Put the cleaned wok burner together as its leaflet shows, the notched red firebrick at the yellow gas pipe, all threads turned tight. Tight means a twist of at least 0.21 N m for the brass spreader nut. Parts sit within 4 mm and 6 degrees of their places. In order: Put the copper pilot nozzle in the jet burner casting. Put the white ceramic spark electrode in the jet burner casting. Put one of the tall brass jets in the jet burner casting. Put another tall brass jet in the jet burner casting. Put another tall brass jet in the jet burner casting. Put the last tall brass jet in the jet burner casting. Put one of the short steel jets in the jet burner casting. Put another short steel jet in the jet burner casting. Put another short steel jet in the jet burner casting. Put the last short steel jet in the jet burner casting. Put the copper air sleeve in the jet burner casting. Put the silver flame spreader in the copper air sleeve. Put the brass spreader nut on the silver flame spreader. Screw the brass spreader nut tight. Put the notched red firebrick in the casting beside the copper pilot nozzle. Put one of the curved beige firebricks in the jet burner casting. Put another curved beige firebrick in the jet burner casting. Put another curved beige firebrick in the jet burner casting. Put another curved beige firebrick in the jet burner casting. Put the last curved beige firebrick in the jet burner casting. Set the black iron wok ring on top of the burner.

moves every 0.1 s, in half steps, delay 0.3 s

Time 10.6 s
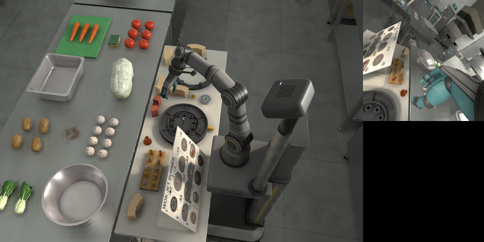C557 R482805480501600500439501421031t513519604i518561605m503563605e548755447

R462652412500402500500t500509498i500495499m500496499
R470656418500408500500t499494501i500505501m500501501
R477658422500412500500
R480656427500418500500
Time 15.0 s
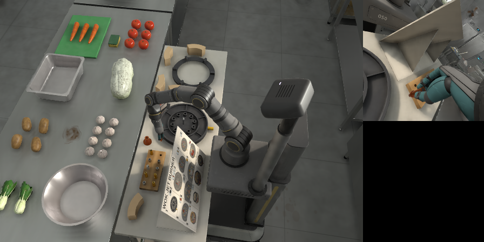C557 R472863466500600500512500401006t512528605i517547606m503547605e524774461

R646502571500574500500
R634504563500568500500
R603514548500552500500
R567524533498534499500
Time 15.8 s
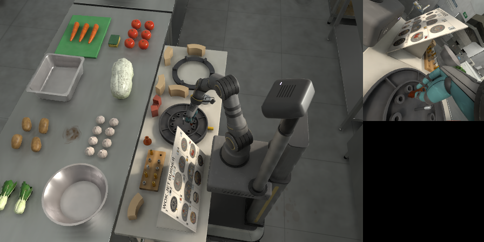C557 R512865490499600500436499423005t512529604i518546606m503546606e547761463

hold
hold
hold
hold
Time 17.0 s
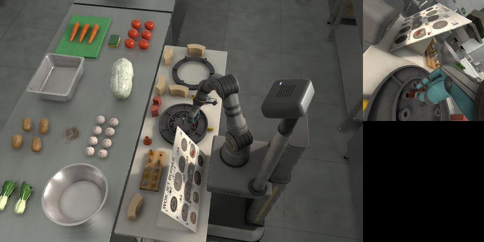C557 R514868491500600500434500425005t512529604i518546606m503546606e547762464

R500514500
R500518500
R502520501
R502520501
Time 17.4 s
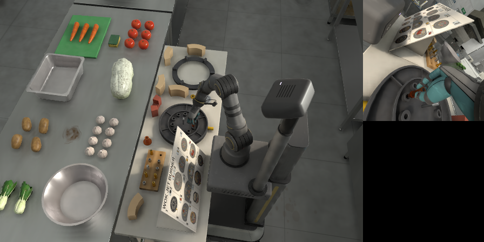C557 R514869490500600500434500425005t512529604i518546606m503546606e546762464

R500516503
R499512502
hold
hold
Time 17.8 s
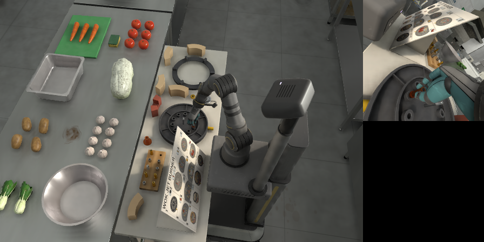C557 R514873490500600500434500425005t512529604i518546606m503546606e545764467

hold
Rt501504499i500497499m500499499
Rt500501500i500501500m500501500
R500502500500498500500t500499500
Rt500498500i500502500m500502500
R500496500t500498500i500502500m500503500
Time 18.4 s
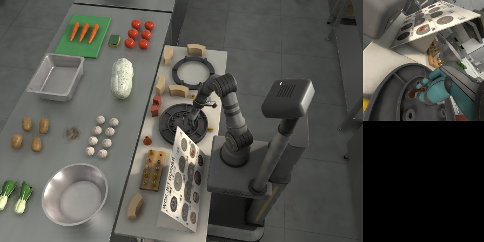C557 R514873490500600500434500425006t512528605i518546606m503546605e545765467

R498490499t500497500i500503500m500503500
R498476499t500492500i500510500m500509500
R494462498t501490500i500512500m500512500
R471444489500494500500t501494500
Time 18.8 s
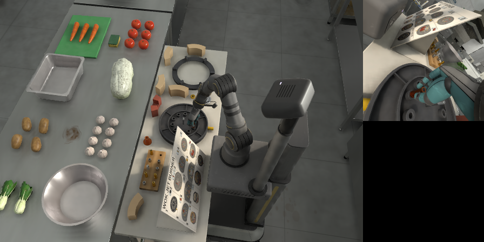C557 R514873490500600500435500424010t512526605i518549606m503549605e545765467

R440436477500484500500
R400450458500470500500
R368472444500458500500
R348492431500450500500
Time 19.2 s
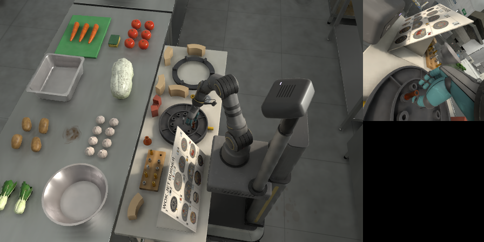C557 R511866489500600500437500422031t513518605i518561606m503561605e546761462

R340502421500446500500
R342506412500442500500
R346508403499438502500
R355508393499432502500e401566481
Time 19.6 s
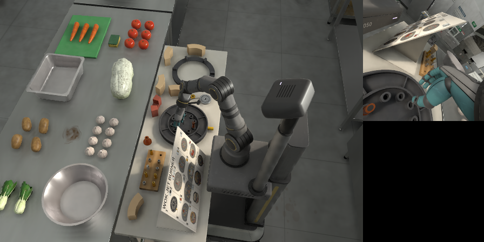C557 R492862481500600500455500411031t513518605i518561606m503561605e541763461

R367508379499426502500
R393510360499418502500
R421510346500412503500
R450510339500410503500
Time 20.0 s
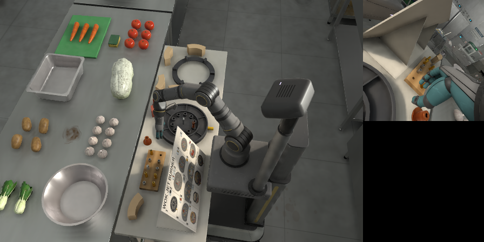C557 R468863466501600500488500401031t513518605i518561606m503561605e526772461

R468510345502414501500
R483520375500432500500
R492528414500454500500
R498528454500476500500
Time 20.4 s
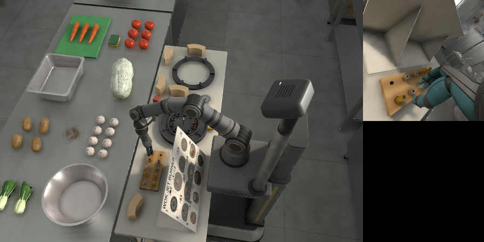C557 R455865442500600500535500406031t513518605i518561606m503561605e513782453

R499522480
R499512494500496500500
hold
R500502500
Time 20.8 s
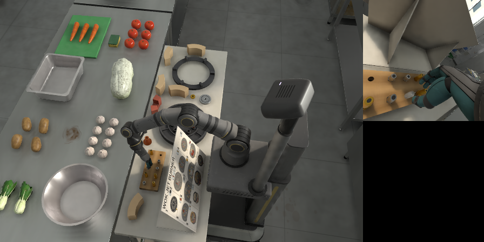C557 R454869428500600500558500419031t513518605i518561606m503561605e507789445

hold
hold
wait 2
R500498503
hold
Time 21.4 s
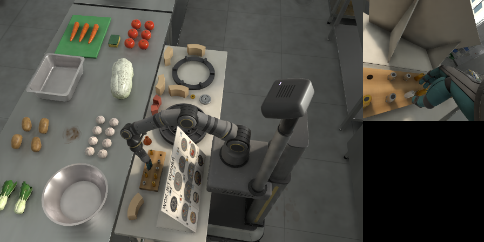C557 R453870427500600500559500419031t513518605i518561606m503561605e506790445

hold
R502522504t500507500i499492500m500495500
R504544505
R504552505t500507500i500492499m500495500
R503542502t500505500i500492499m500494500
R502526501499500502500t500505500i500493500m500495500
Rt500505500i500495500m500494500
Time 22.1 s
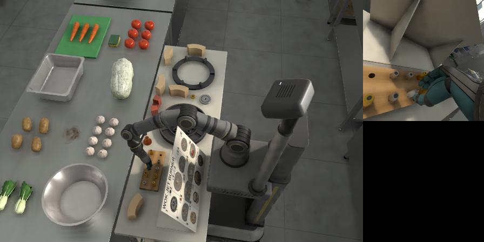C557 R454875428500600500559500419019t513524605i518554606m503557605e505792445

Rt500505500i500494500m500494500
Rt500500499i500498500m500494500
Rt500500499i500499499m501494499
Rt500507498i499495498m501499499
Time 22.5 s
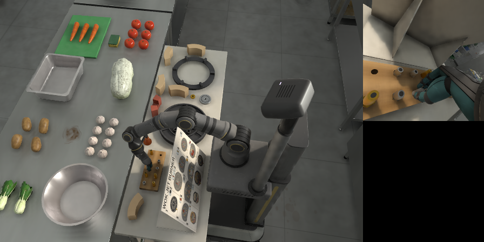C557 R454879428500600500559500419009t513528605i518548606m503551606e504794446

Rt501511498i499494498
Rt500509498i500495499
R500496500m500498499
R500490500
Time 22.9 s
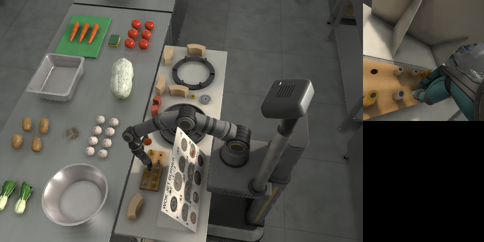C557 R454879428500600500559500419007t513528605i518546606m504549606e504794446

R500478500
R500462503
R504434512500506500500t501507498m500496498
R512414528500516500500
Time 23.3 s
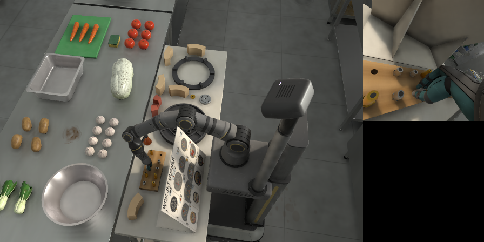C557 R454877428500600500559500419006t513529605i518546606m503550606e505793446

R527418566500538500500
R544438600500560500500e564418541
R560466630498578499500i499495498
R572488644498586499500t501508498
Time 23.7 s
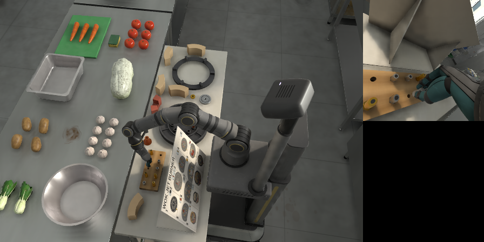C557 R455868430499600500555500417006t513529605i518546606m503549605e507788446

R584500648498590499500
R592506646501588498500
R603506639501586498500
R610508632501584498500
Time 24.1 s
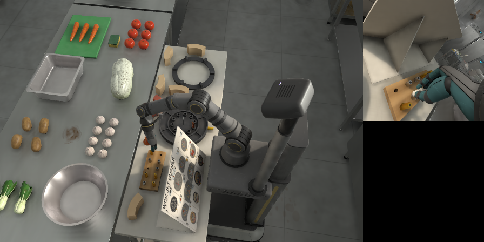C557 R464862450499600500517500402006t513529605i518546606m503549605e518776454

R619506623498580499500
R626506616498576499500
R631506610500572500500
R634506605501570498500
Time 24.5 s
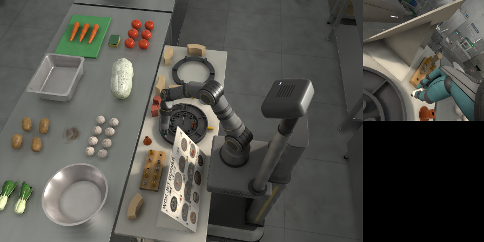C557 R482864474500600500465500406006t513529605i518546606m503549605e534766461

R630508597501566498500
R621510588501562498500
R592518568500546500500
R561528546500530500500
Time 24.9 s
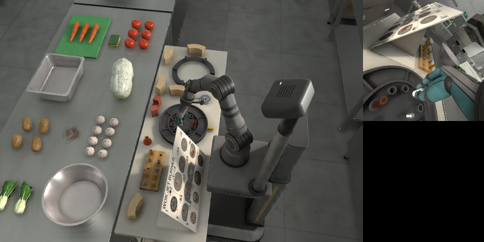C557 R501865490499600500435500424006t513529605i518546606m503549605e542763463

R531528522498516499500
R513522509
R505512503501504498500
hold
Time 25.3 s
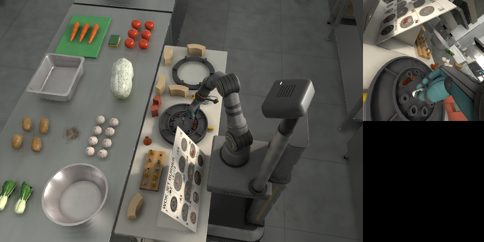C557 R515868500499600500418499443006t513529605i518546606m503549605e548763466

hold
hold
hold
hold
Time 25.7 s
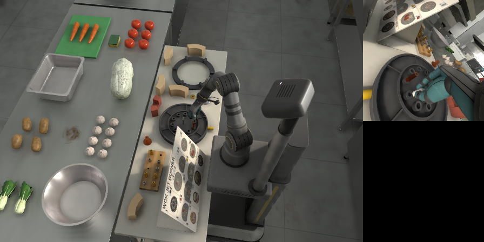C557 R516870501500600500417500445006t513529605i518546606m503549605e548764468

hold
R497500498
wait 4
R499500494505500503500
R503500490510500507500
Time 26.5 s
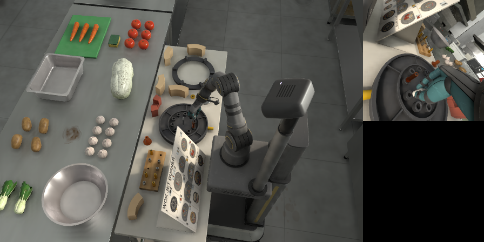C557 R516870500500600500417500445006t513529605i518546606m503549605e548764468

R503502490511500505500
R502504494
R500508497
R498514499502500501500
R498518499t502508497e489508509
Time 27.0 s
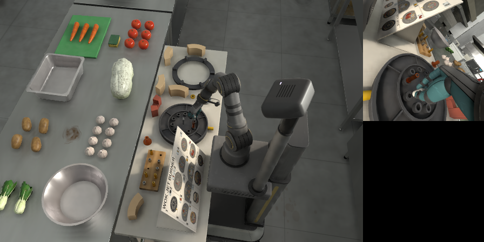C557 R516870500498600504417500445006t513529605i518546606m503549605e549763467

R498520499
R500520500
R499518502
hold
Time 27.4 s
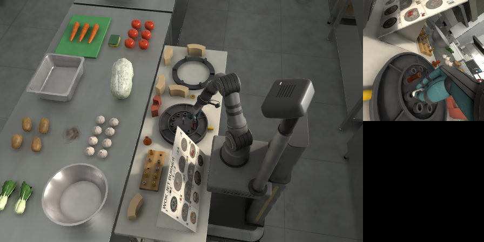C557 R516873499497600506417500445006t513529605i518546606m503549605e548764467

hold
hold
hold
R500500500500498500500t501506499i499496499m500497499
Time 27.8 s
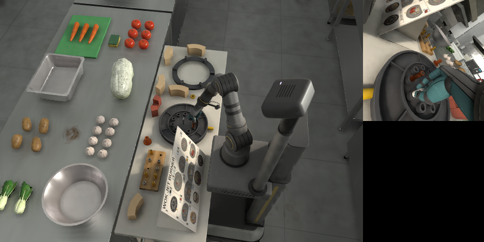C557 R516875499497600506417500445006t514529604i518546606m503549605e547765469

Rt500502500i500499500m500499500
Rt500499500i500501500m500501500
R498500499500498500500m500502500
R498498499t500498500i500502500m500502500
R498492499t500498500i500503500m500503500
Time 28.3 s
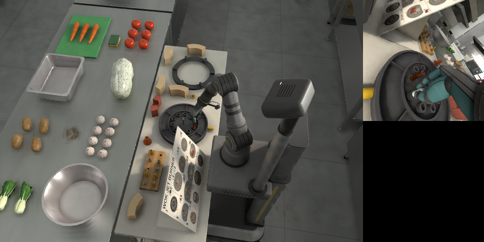C557 R516875499497600506417500444007t514528605i518547606m503550606e547765469

R500476500t500495500i500507500m500505500
R497460498500502500500t500489500i500513500m500510500
R485434490500500500500t500492500
R467420477498494499500i500507500
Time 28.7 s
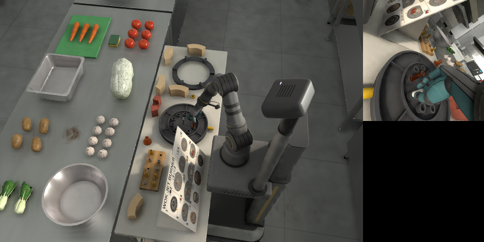C557 R516874499497600506417500444014t513526605i518550606m503553606e548764468

R430434450498484499500i500503499
R396462426497474498500
R371490406497468498500t499500500
R360502396497466498500
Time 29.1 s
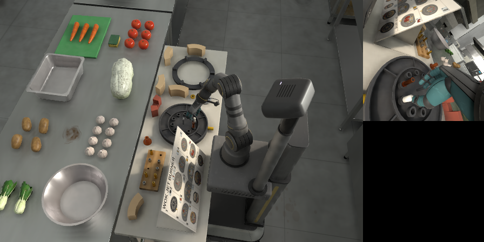C557 R512863496497600505419500442031t513518605i518561606m503561606e550759461

R357508391497464498500
R356510388497464498500
R358510385497462498500
R362510383496462499500
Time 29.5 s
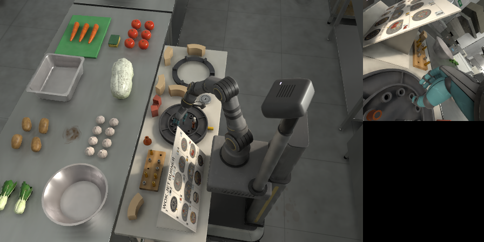C557 R494862483498600504429501430031t513518605i518562605m503562606e545759458

R371512381496462499500
R384516383496464499500
R412526406498472499500
R441534434498480499500
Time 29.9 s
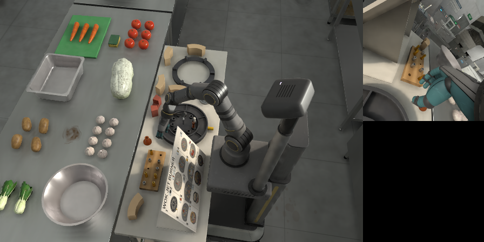C557 R469864462499600501447500415031t512518605i518562605m503562606e531766456

R468532465
R486524485
hold
hold
